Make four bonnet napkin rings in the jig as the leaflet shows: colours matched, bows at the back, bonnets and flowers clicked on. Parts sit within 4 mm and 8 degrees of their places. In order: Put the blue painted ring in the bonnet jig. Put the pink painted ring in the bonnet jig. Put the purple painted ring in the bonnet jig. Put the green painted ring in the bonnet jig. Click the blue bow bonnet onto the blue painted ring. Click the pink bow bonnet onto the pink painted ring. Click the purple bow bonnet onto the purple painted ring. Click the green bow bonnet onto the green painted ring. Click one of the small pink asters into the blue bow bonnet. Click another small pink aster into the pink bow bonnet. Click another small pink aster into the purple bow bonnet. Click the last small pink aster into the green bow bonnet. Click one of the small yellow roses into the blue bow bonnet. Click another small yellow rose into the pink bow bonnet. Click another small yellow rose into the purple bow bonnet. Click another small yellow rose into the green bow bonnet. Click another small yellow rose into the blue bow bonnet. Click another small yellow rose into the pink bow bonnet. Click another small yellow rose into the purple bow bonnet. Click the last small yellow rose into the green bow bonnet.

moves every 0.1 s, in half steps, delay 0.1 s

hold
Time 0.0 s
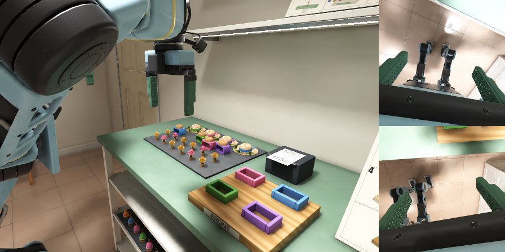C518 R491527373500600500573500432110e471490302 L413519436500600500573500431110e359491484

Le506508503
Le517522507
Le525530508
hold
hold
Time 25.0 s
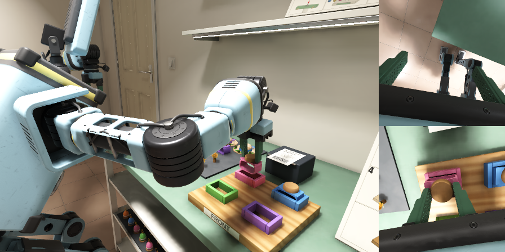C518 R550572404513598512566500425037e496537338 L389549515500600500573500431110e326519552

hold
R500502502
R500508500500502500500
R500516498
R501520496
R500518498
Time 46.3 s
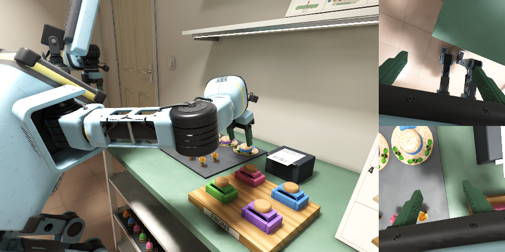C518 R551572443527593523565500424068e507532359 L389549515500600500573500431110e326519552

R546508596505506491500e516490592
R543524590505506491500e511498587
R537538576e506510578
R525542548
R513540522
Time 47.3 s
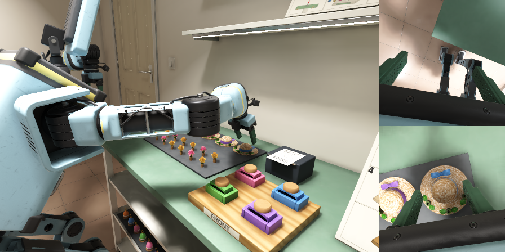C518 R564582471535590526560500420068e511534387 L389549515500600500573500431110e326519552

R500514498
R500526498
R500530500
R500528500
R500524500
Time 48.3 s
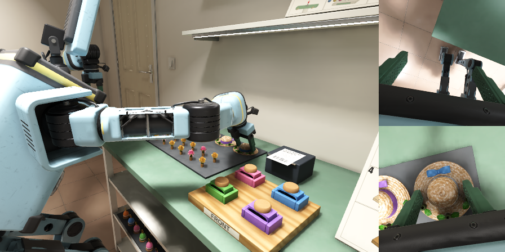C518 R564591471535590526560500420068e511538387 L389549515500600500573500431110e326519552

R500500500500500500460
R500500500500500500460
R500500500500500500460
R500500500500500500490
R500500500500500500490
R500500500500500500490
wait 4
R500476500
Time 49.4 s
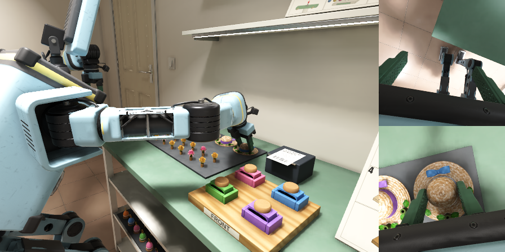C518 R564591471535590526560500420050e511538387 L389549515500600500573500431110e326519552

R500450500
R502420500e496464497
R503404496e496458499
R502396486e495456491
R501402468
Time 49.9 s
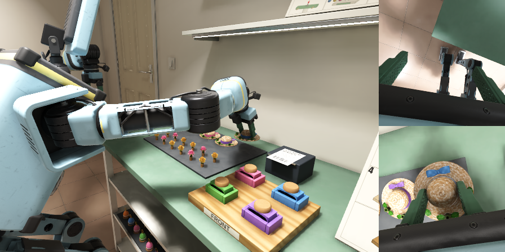C518 R564573470535590526560500420050e510532387 L389549515500600500573500431110e326519552

R505418438
R505440414
R508466398
R509486392
R507496390
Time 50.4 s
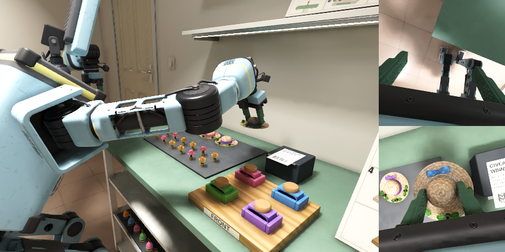C518 R565556449535590526560500420050e509526373 L389549515500600500573500431110e326519552

R507498390
R507500390
R507500390
R507500390
R507500390
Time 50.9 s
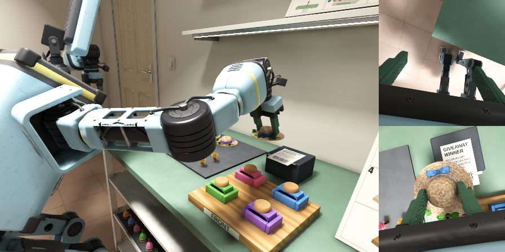C518 R568556419535590526560500420050e503532350 L389549515500600500573500431110e326519552

R507500390
R507504390
R509512392
R508528396
R505550414
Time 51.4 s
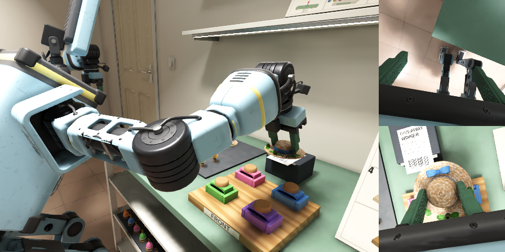C518 R570558390535590526561500420050e494537334 L389549515500600500573500431110e326519552

R502568434
R502564462
R500550484e488514488 Le500500502
R501528496
hold
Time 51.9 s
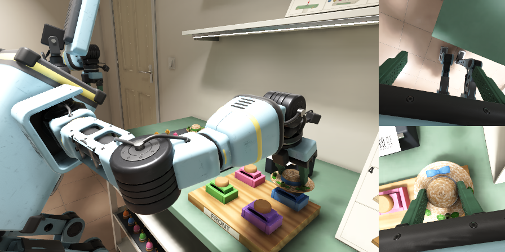C518 R571573378535590526561500420050e486541326 L389549515500600500573500431110e326519552

R498502500498500500500
hold
hold
R500510500500498500500
R500520500
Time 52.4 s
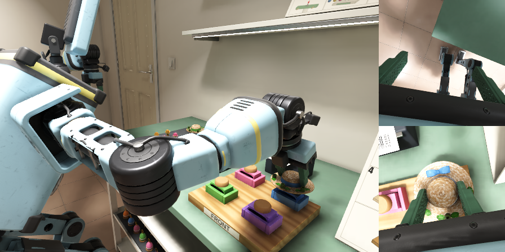C518 R571573378535590526561499421050e486541326 L389549515500600500573500431110e327519552

R500524500502498500500
R500522500
R500514500
hold
hold
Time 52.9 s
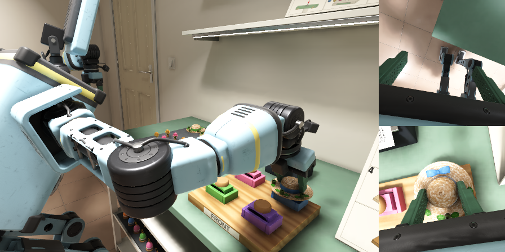C518 R571578378535590527562500421050e485542325 L389549515500600500573500431110e327519552

R500510500
R500514500
R500520500
R500522500
hold
hold
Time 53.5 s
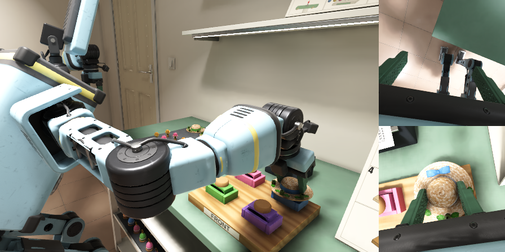C518 R571578378536589528562499421050e485542325 L389549515500600500573500431110e327519552

R500512500
R500502500
R500500500
hold
hold
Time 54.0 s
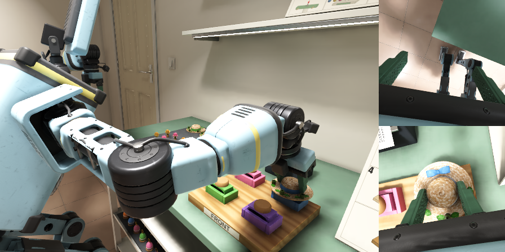C518 R571578378535590527562500421050e486542325 L389549515500600500573500431110e327520552

R500500500500500500518
hold
hold
hold
hold
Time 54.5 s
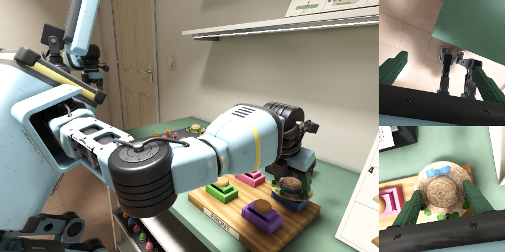C518 R571578378535590527562500421068e485542325 L389549515500600500573500431110e327519552

hold
R499478506
R495458519
R486456554
R477466585
R472480601
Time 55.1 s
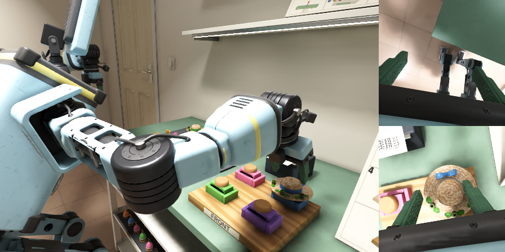C518 R569571383535590527562500421068e487540327 L389549515500600500573500431110e327519552

R469492607500500502500
R469498609
R469500611
R469500611
R469502609
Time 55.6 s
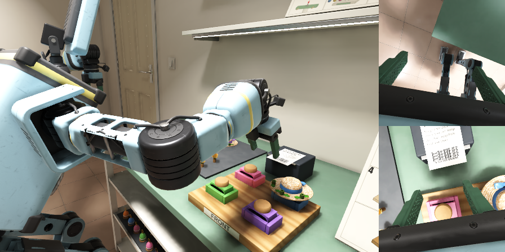C518 R561569412534590526561500421068e496537337 L389549515500600500573500431110e327519552

R467500608e535478562 Le498500500
R469500607e532474568
R469498607
R469502609
R469502609500502500500
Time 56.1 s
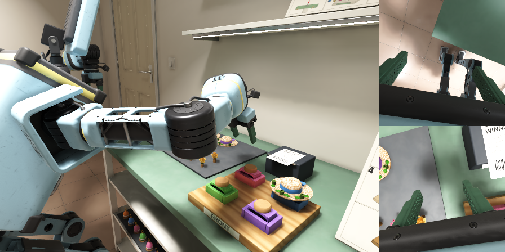C518 R552568441535590526561499421068e505531355 L389549515500600500573500431110e326519552

R469500609e520480592
R467500608500500500500e514480591
R469500607e510486595
R469502607e503490596
R469502609e497488599
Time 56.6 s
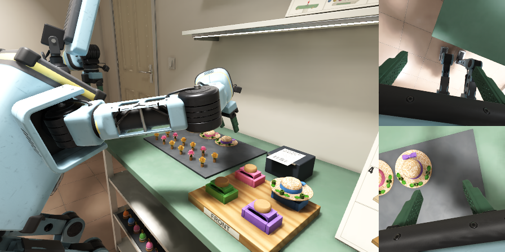C518 R543569470535590526561499420068e510527380 L389549515500600500573500431110e326519552

R469500609
R469500607
R469508607
R470518605
R472538593e470514592
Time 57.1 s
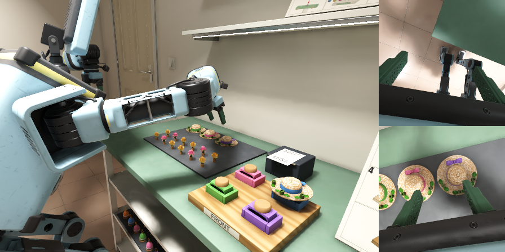C518 R535570499534590525561499420068e506526408 L389549515500600500573500431110e326519552

R476556575
R487556545
R495548519
R499528504
R500510500
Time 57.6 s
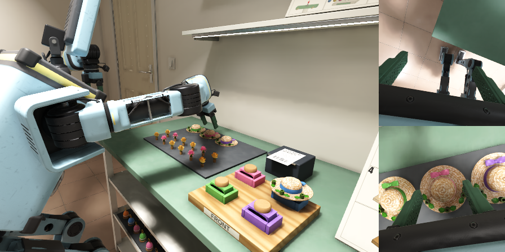C518 R529582516534590525561499420068e500532425 L389549515500600500573500431110e327520552

hold
hold
R502512500
R502524502
R500528502
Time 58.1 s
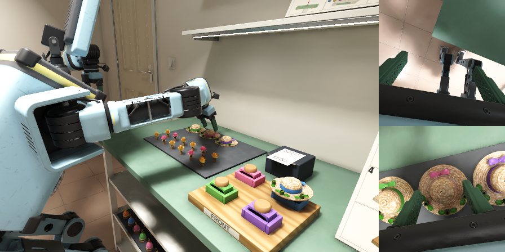C518 R529585516534590526561500420068e500533425 L389549515500600500573500431110e327520552

R500526500
R500522500
R500518500
R500512500
hold
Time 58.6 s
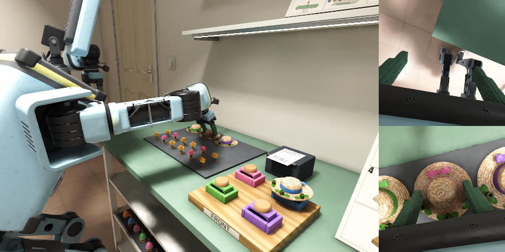C518 R529591516535590526561500421068e500536425 L389549515500600500573500431110e327520552

hold
R500500500500502500460
R500500500500502500460
R500500500500500500460
R500500500500500500460
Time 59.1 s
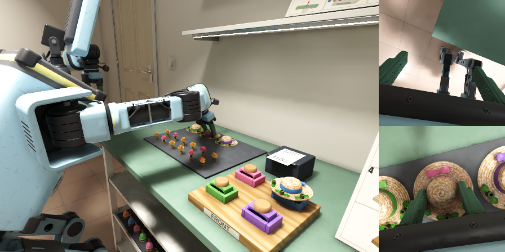C518 R529591516535590526560500420051e500537425 L389549515500600500573500431110e327520552

R500500500500500500490
R500500500500500500490
R500500500500500500490
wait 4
R500478500e498482498
R500452498
R501426492
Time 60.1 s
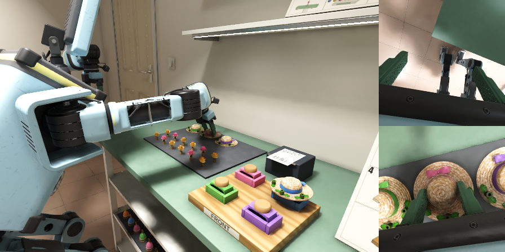C518 R529588516535590526560500420050e500536425 L389549515500600500573500431110e327519552

R505416481
R509414457
R512430433e524460433
R515452413e527470415
R517474401e527486401
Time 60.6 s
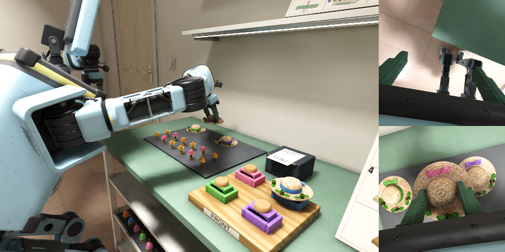C518 R532568505535590526560500420050e503525416 L389549515500600500573500431110e326520552

R518490396e524496396
R518498396
R518500396
R518502396
R518500396500498502500
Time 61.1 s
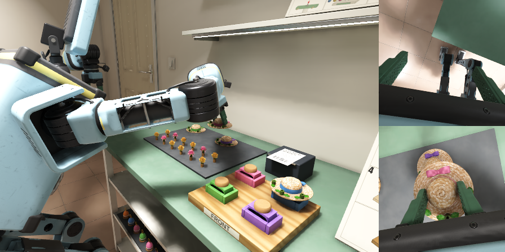C518 R537565477535590526560499420050e509525389 L389549515500600500573500431110e326519552

R518500396
R518500398
R518500398e479510410
R518500396
R518500396
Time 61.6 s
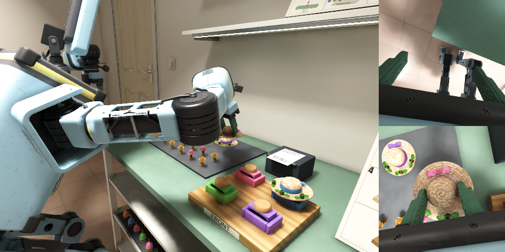C518 R542566449535590526561500421050e507529362 L389549515500600500573500431110e326519552

R518500396
R518500396498500500500
R518502396
R520504398
R517512401
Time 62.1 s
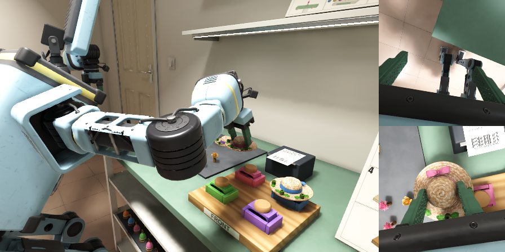C518 R547566420535590526561499421050e498535340 L389549515500600500573500431110e326519552

R516522411
R509528439
R505530466
R502520486
R501508496
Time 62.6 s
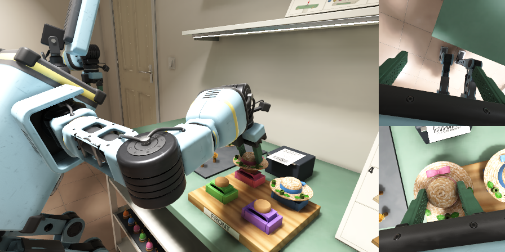C518 R550572403534590526561499421050e488540328 L389549515500600500573500431110e326519552

hold
hold
R502506502
R504512503
R502518502
R500520502
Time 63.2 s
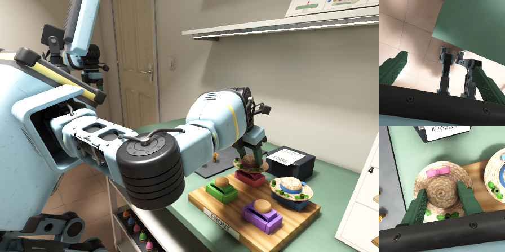C518 R551574404534590526561499421050e488540327 L389549515500600500573500431110e326519552

R500520500
R500518500
R500510500
hold
hold
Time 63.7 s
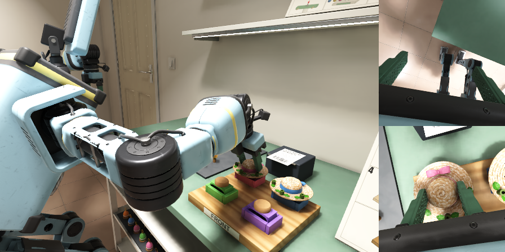C518 R551578404535590526561499421050e488540327 L389549515500600500573500431110e326519552

R500510500
R500514500
R500520498
R500522500
hold
hold
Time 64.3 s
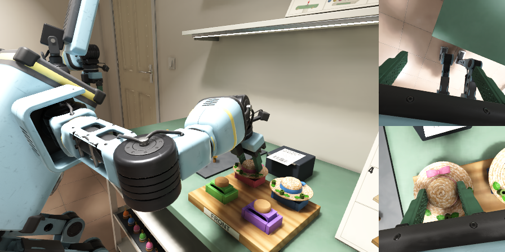C518 R551578404536590527561499421050e487540327 L389549515500600500573500431110e326519552

R500512500
R500502500
R500500500
hold
hold
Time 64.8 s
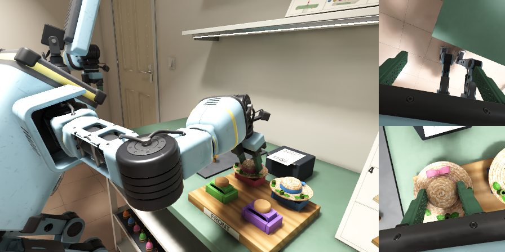C518 R551578404534590526561499421050e488540327 L389549515500600500573500431110e326519552

R500500500500500500518
hold
hold
hold
hold
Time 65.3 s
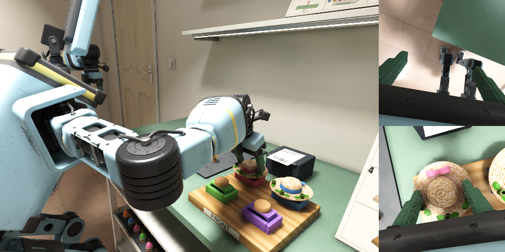C518 R551578404534590526561499421068e488540327 L389549515500600500573500431110e326519552

hold
R501480506
R499460518
R499456548
R498464581
R497478601
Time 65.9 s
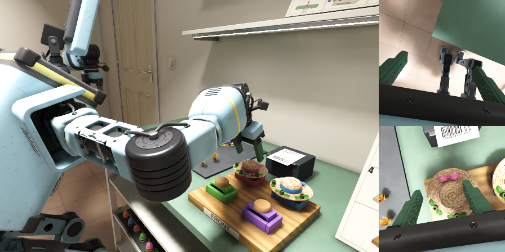C518 R550571411534590526561499421068e491539331 L389549515500600500573500431110e326519552

R496492607e547472574 Le500502500
R496498607e544468580
R498496607
R495502609
R495502609
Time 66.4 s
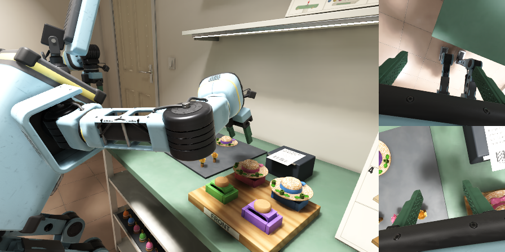C518 R549568440534590525561499421068e503532351 L389549515500600500573500431110e327520552

R495500609
R496502607e518480594
R496500607502502498500
R496500607
R496508607
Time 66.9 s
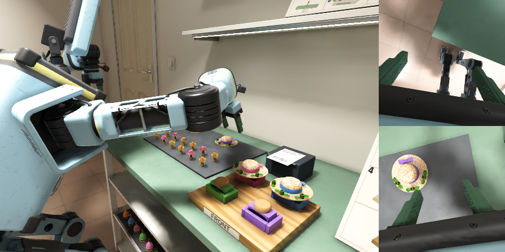C518 R548569469535590526560499420068e509527377 L389549515500600500573500431110e327520552

R496520603
R496540590
R497556572e491518571
R500558542
R500546516
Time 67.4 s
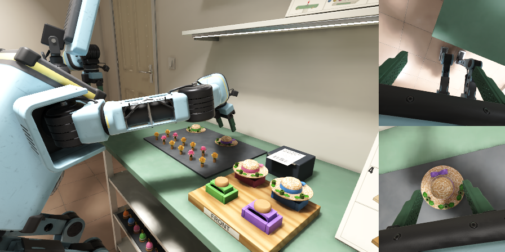C518 R546578493535590526560500420068e508529402 L389549515500600500573500431110e327519552

R500528502
R500508500
hold
hold
R502514498
R503526496500498500500
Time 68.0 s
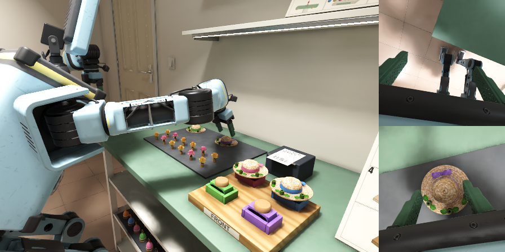C518 R546583494535590526560500420068e508532404 L389549515500600500573500431110e326519552

R503530496
R500526498
R500524498
R500520500
R500512500
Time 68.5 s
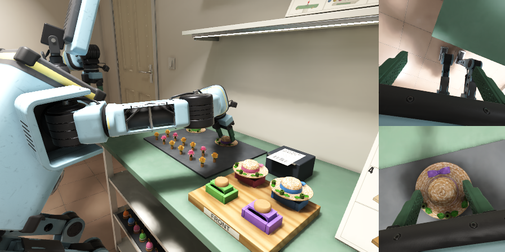C518 R547590493535590526561500421068e508535404 L389549515500600500573500431110e326519552

hold
hold
R500500500500500500460
R500500500500500500460
R500500500500500500460
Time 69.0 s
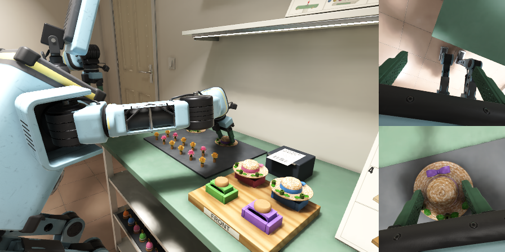C518 R547591493535590526561500421059e508536404 L389549515500600500573500431110e326519552

R500500500500500500460
R500500500500500500490
R500500500500500500490
R500500500500500500490
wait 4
R500476500
R500450498e500472500
R502422490e500458490
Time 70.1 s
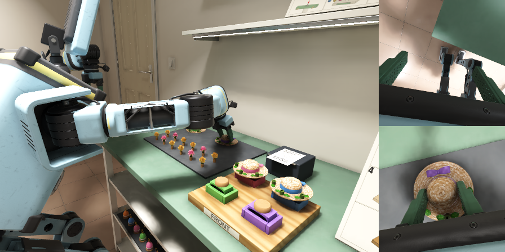C518 R547588493535590526561500421050e508536404 L389549515500600500573500431110e326519552

R500408474
R500412447
R500434421
R499460403
R498480392
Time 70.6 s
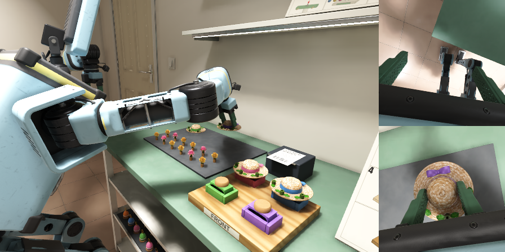C518 R547567480535590527561500421050e509526393 L389549515500600500573500431110e327520552

R499494389e494502394
R499498389
R499500389
R499502389
R499500389
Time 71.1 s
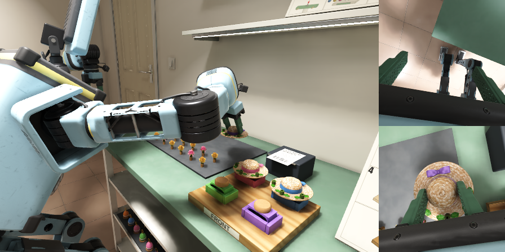C518 R547566450535590527561500421050e507528364 L389549515500600500573500431110e326519552

R497500388
R497500388
R499500391
R501500389
R499500389
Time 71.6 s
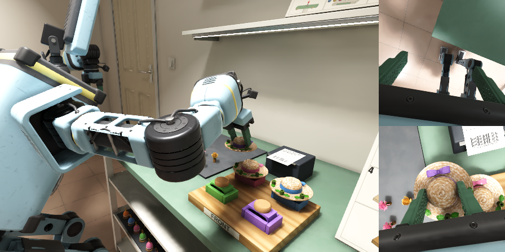C518 R546566420535590527561500421050e497535339 L389549515500600500573500431110e326519552

R499500389
R499500389498498500500e444536443 Le502500500
R499498389
R499500391
R499502389e442516457
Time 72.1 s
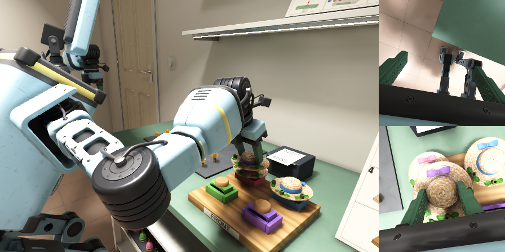C518 R546566389535590527562499422050e482544322 L389549515500600500573500431110e327520552

R499502389
R500510393
R499520403
R499530429
R500532462e475518490
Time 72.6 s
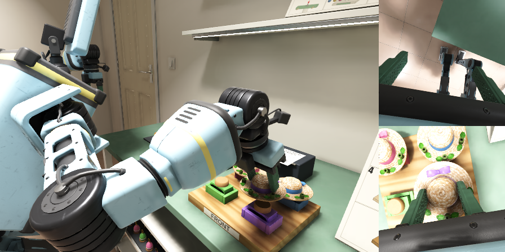C518 R546569362535590527562499422050e466549312 L389549515500600500573500431110e327520552

R500522486e488514496
hold
R500500500
hold
R500500500
R500506500
